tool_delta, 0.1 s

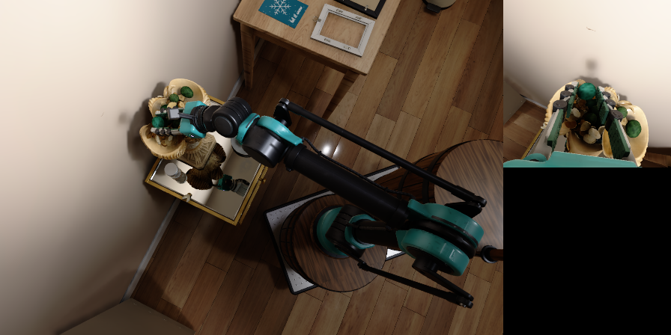R -248 874 308, -81 57 15, 19 0 98, 36. Camera 1294, 0 98 20, 100 0 0

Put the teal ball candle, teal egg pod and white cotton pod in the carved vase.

R486501511500500500497
